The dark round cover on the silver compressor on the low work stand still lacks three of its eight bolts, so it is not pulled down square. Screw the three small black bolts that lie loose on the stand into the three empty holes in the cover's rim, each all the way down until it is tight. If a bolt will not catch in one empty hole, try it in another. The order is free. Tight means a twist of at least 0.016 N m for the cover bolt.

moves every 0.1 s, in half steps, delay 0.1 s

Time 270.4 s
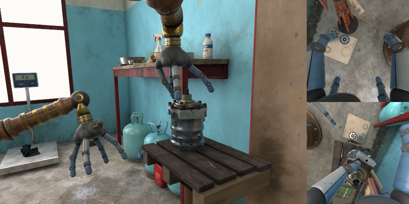C509 R517523440502600502600498507121t500500678i641500660m500640660r360500661e490456337 L438592441529591472497472404196t500610679i610500679m500390679r390500679e326551417

R500498497500404497500e500492503
R500498497497404497500
R500496497497406497500
R498498499500406497500
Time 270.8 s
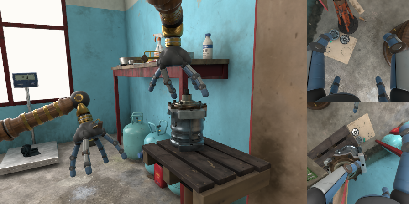C509 R517523440502600502569497572121t500500678i641500660m500640660r360500661e490454337 L438592441529591472497472404196t500610679i610500679m500390679r390500679e326552417

R500498497500406497500e499494504
R500498497497406497500
R498498499497406497500
R497500497500404497500e500498503
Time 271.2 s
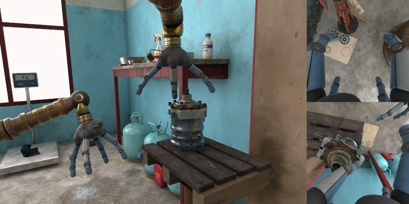C509 R518523440502600502504498600121t500500678i641500660m500640660r360500661e490453337 L438592441529591472497472404196t500610679i610500679m500390679r390500679e326551417

R500498497500404497500
R500496497500406497500
R498496499500406497500e498496506
R500498497498406496500
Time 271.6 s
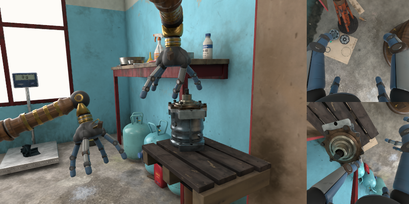C509 R517523440502600503436499577121t500500678i641500660m500640660r360500661e490453337 L438592441529591472497472404196t500610679i610500679m500390679r390500679e326552417

R500498497498406496500
R497498497497406497500e495496506
R500498497498408499500
R500496497500408497500
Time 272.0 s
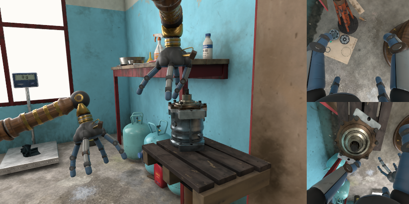C509 R517523440502600502401501515121t500500678i641500660m500640660r360500661e490452337 L438592441529591472497472404196t500610679i610500679m500390679r390500679e326551417

R500500497500408497500e499496502
R498498499500410497500
R498500499500428497500
R497508497498464499500
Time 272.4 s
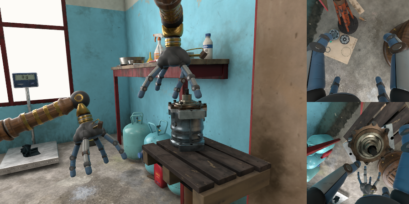C509 R517523440502600503414503449121t500500678i641500660m500640660r360500661e490451337 L438592441529591472497472404196t500610679i610500679m500390679r390500679e326552417

R500510497500508500500
R500506497502554501500
R498504496503584503500e499508504
R498504496502594501500
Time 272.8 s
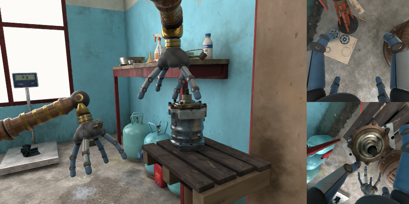C509 R517524440502600503407503464119t500501678i641500660m500640660r360500661e490452337 L438592441529591472497472404196t500610679i610500679m500390679r390500679e326551417

R500504497500594503500e494504508
R500504497502594504500
R498504496503596503500
R497504497503598503500e499506504
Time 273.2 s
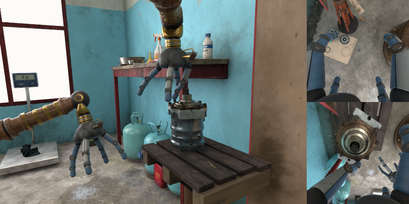C509 R518524440502600503406501533119t500502677i641500660m500640660r360500661e490452337 L438592441529591472497472404196t500610679i610500679m500390679r390500679e326551417

R497504497502598504500
R500504497502598504500
R500504497502596504500e495508509
R498504496500596503500
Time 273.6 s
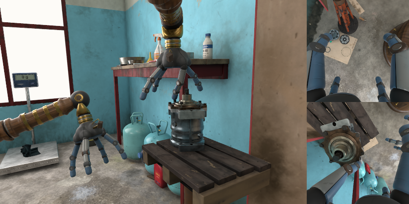C509 R518524440502600503453498588118t500502677i641500660m500640660r360500661e490454337 L438592440529591472497472404196t500610679i610500679m500390679r390500679e326552417

R497504497500598503500e494508508
R497504497503598503500
R498504499503596503500e497508503
R498504499502596504500
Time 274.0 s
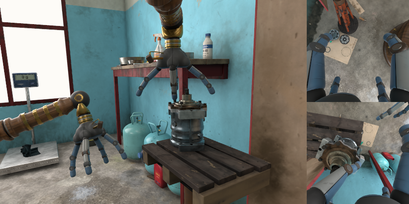C509 R518524440502600503524497597118t500503677i641500660m500640660r360500661e490455337 L438592441529591472497472404196t500610679i610500679m500390679r390500679e326551417

R498502499502596504500
R497504497502598504500e497504503
R497504497502598501500
R500502497502596501500
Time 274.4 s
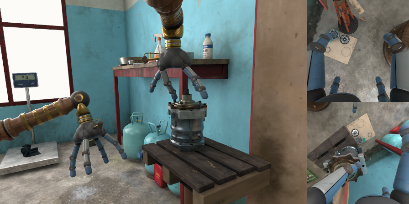C509 R517524440502600503583497556117t500503677i641500660m500640660r360500661e490455337 L438592441529591472497472404196t500610679i610500679m500390679r390500679e326552417

R500502497502596504500
R500502497502598504500e491528505
R497502497503598503500
R497502497502596501500
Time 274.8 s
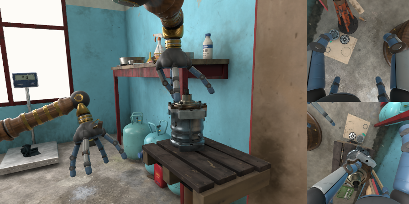C509 R518524440501600503599499486117t500503677i641500660m500640660r360500661e489458337 L438592441529591472497472404196t500610679i610500679m500390679r390500679e326552417

R498502496502596501500
R497502497503598503500e498508506
R500502497503594503500
R500502497502564501500
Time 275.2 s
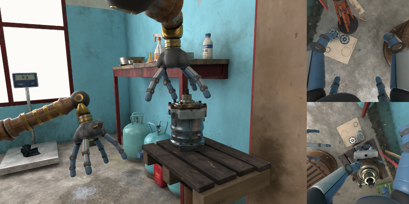C509 R517524440502600503565501424118t500503677i641500660m500640660r360500661e489462337 L438592441529591472497472404196t500610679i610500679m500390679r390500679e326552417

R498502499500526500500
hold
R498502496
hold
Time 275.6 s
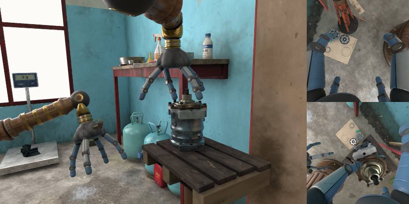C509 R517524440502600503549501413118t500503677i641500660m500640660r360500661e488462338 L438592441529591472497472404196t500610679i610500679m500390679r390500679e326552417

hold
R500498497
R500490497500498500500
R500490497500468500500e502482504
R500492497498430499500e502478501
